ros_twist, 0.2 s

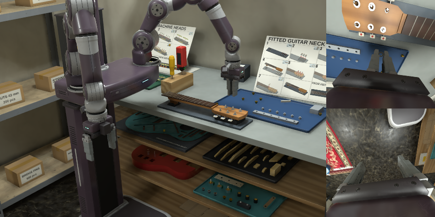R 301 -338 86, 0 0 -100, 0 100 0, 94. L 412 362 102, 1 1 -100, -100 2 0, 14. Base. Camera 1298 -1159 767, -60 70 -39, 77 63 -5

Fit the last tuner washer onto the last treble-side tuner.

right_twist: {linear: {x: 0.000, y: -0.002, z: -0.001}, angular: {x: 0.00, y: 0.00, z: 0.00}}
right_gripper: {position: 0.094}
left_twist: {linear: {x: -0.001, y: -0.255, z: 0.010}, angular: {x: 0.01, y: 0.03, z: -1.07}}
left_gripper: {position: 0.010}
cmd_vel: {linear: {x: 0.000, y: 0.000}, angular: {z: 0.00}}
